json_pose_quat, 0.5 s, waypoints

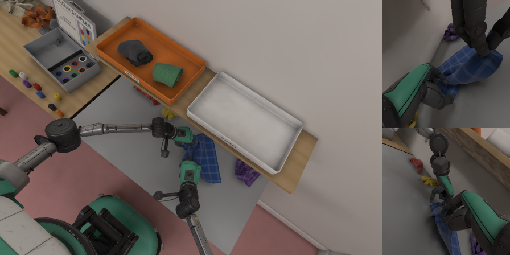R 519 -124 124, 30 17 -94, 81 47 34, 0, tips 17 45 122, 22 57 126, 5 53 125, -13 48 121, -28 50 109. L 620 -57 52, 4 -7 -100, -67 74 -8, 17, tips 15 -25 124, 15 -70 125, 7 -43 75, -10 -40 66, -21 -39 60. Base. Camera 322 -179 978, 38 15 -91, 58 -81 11
{"right": {"position": [0.519, -0.124, 0.124], "rotation": [0.091, 0.492, 0.853, 0.150], "gripper": 0.000, "thumb": [0.017, 0.045, 0.122], "index": [0.022, 0.057, 0.126], "middle": [0.005, 0.053, 0.125], "ring": [-0.013, 0.048, 0.121], "little": [-0.028, 0.050, 0.109]}, "left": {"position": [0.620, -0.057, 0.052], "rotation": [0.009, -0.359, 0.933, -0.039], "gripper": 0.017, "thumb": [0.015, -0.025, 0.124], "index": [0.015, -0.070, 0.125], "middle": [0.007, -0.043, 0.075], "ring": [-0.010, -0.040, 0.066], "little": [-0.021, -0.039, 0.060]}, "base": [0.000, 0.000, 0.000]}

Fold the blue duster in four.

{"right": {"position": [0.520, -0.124, 0.124], "thumb": [0.021, 0.078, 0.101], "index": [0.020, 0.031, 0.113], "middle": [0.005, 0.042, 0.119], "ring": [-0.013, 0.047, 0.121]}, "left": {"position": [0.631, -0.066, 0.032], "rotation": [0.007, -0.359, 0.933, -0.026], "gripper": 0.016, "thumb": [0.015, -0.024, 0.124]}}
